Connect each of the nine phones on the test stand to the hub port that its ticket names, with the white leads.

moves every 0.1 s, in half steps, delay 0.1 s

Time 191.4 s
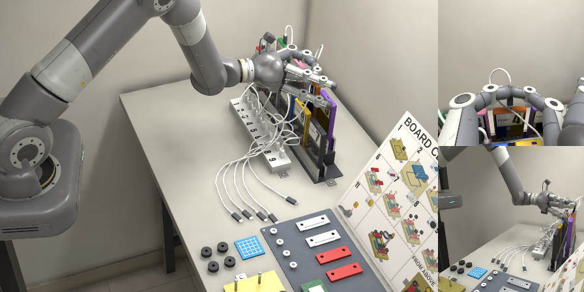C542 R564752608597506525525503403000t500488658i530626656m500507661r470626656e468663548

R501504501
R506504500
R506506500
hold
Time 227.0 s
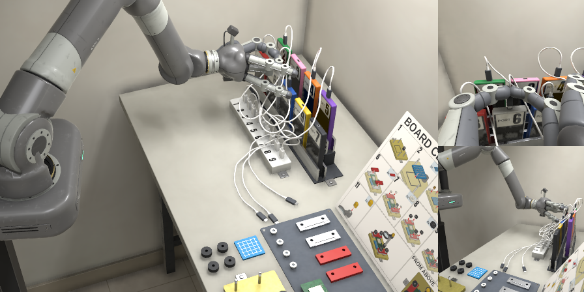C542 R543764633597506523523504403000t500487658i530615665m500506660r470626656e447675575

R490514495
R488520495
R486528494
R486532494i500507494
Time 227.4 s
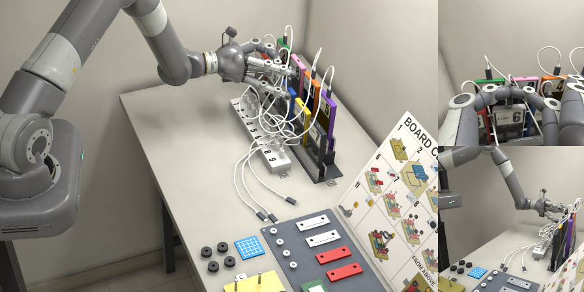C542 R542764633597505523523504403000t500487658i530615665m500506661r470626656e447676575

R489534494
hold
Ri500507494
Ri500507494
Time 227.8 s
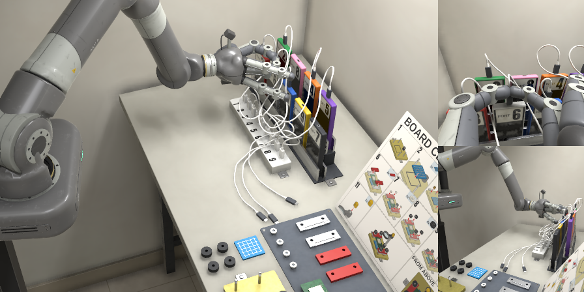C542 R541765633597504524523504403000t500487658i530617663m500506661r470626656e447677576

hold
R492526497t500500499m500488490r500499501
R494512497t500492499i500504496m500514498
R497500500t500491499m500517498
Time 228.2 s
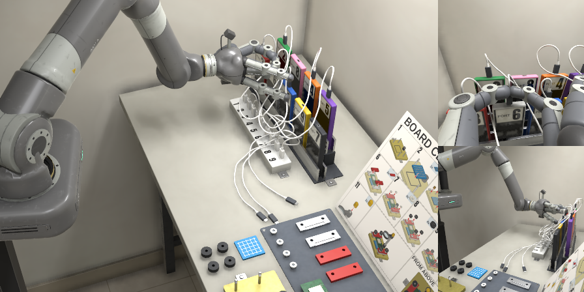C542 R541765633597505523523504403000t500486658i530622660m500506661r470626656e447677576

R500494503t500492499i500504497m500518498
R499492499t500496500i500505496m500508501
R489498494t500500501i500504497m500499501
R482500492i500501499
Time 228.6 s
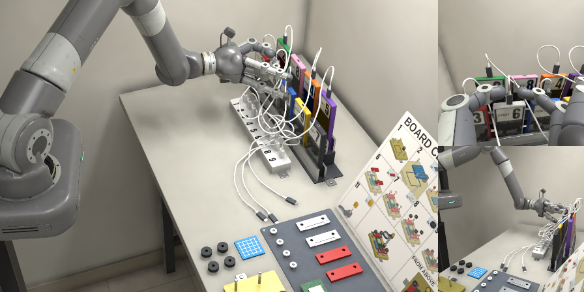C542 R541764633597506523523504403020t500478657i530625657m500522659r470625657e446675575

R485500495
Rt500501500m500498500
hold
hold
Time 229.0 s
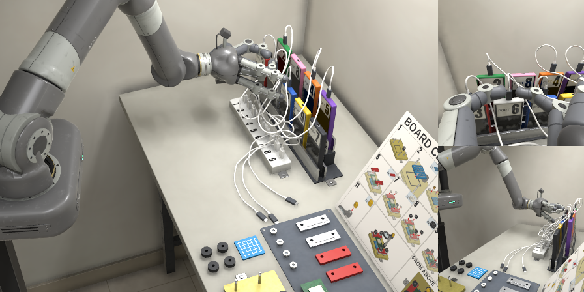C542 R538765632597506523523504403016t500479658i530625657m500518660r470625657e445674575

R479494489
R457490474499500501500
R444490459496496501500
R446492449491490502500
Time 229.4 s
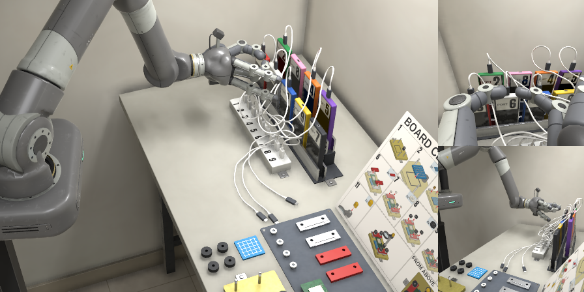C542 R532763628597507524524503403015t500480658i530625657m500518660r470625657e443671574

R460498450484482503500
R474502456480476505500
R482506459477474504500
R484508461476474506500
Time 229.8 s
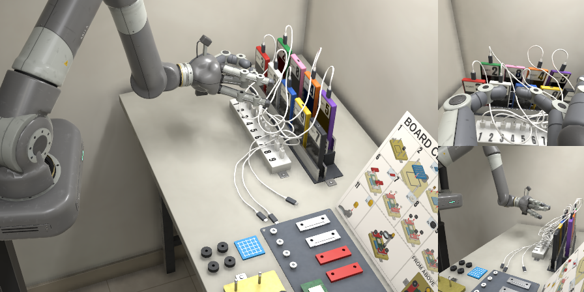C542 R524763618592514537538492408015t500480658i530625657m500518660r470625657e441661569

R485510460476474506500
R487510458477472504500
R487514458477472504500e507472466
R490516456474474504500
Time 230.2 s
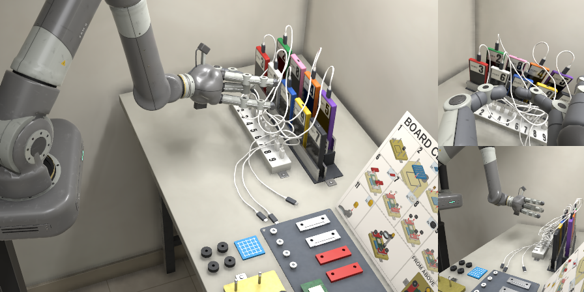C542 R520766610582525552557477421015t500480658i530625657m500518660r470625657e443653561

R492516456474474504500
R494518454474474504500
R495520453474474504500
R497520455474474504500
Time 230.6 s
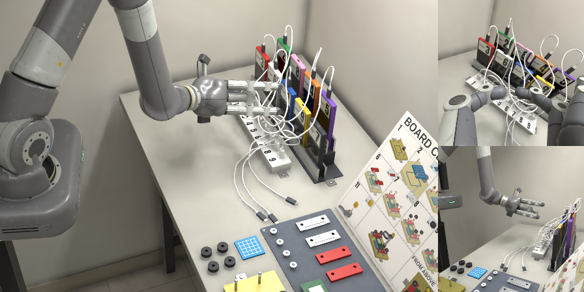C542 R518770600570538561572465440015t500480658i530625657m500518660r470625657e445648553

R500522452473474503500
R503522449473474503500e510488475
R503522446473476503500e507490478
R503522446473476503500e507490478
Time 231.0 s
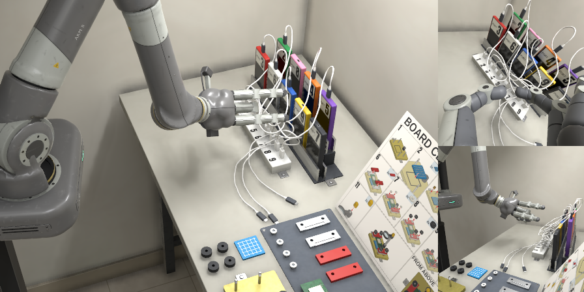C542 R517775589557552564582456463015t500480658i530625657m500518660r470625657e448645546

R504522445473476503500
R507522442470478503500
R509522441470478503500
R510522440470478503500
